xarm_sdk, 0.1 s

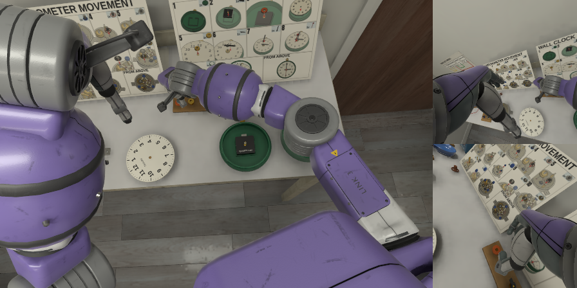R 734 -95 69, -1 1 -100, 100 7 -1, 26, tips 16 19 107, 16 76 108, 6 44 74, -10 40 66. L 581 20 438, 0 0 -100, -100 0 0, 96, tips 15 12 123, 21 -106 124, 4 -106 125, -13 -107 122. Base. Camera 296 -24 777, 31 -12 -94, -55 -83 -8
right.set_servo_cartesian([734.0, -94.9, 68.7, -179.4, -0.5, 94.2])
right.set_gripper_position(231)
right.move_thumb(16.3, 18.6, 106.6)
right.move_index(16.4, 75.7, 107.6)
right.move_middle(6.2, 43.7, 74.2)
right.move_ring(-9.9, 40.3, 66.1)
left.set_servo_cartesian([580.7, 19.6, 438.0, -180.0, 0.0, -90.0])
left.set_gripper_position(850)
left.move_thumb(15.1, 12.0, 123.1)
left.move_index(21.1, -105.7, 124.2)
left.move_middle(4.0, -106.2, 125.3)
left.move_ring(-12.5, -106.9, 121.6)
base.move(0.0, 0.0, 0.0)

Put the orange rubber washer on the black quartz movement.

right.set_servo_cartesian([737.8, -98.6, 55.0, -179.8, 0.1, 91.9])
right.set_gripper_position(218)
right.move_thumb(16.5, 20.8, 106.7)
right.move_index(16.3, 74.0, 107.6)
right.move_middle(5.4, 43.7, 74.4)
right.move_ring(-9.7, 40.3, 66.4)
left.set_servo_cartesian([580.8, 19.9, 438.0, -180.0, -0.1, -90.0])
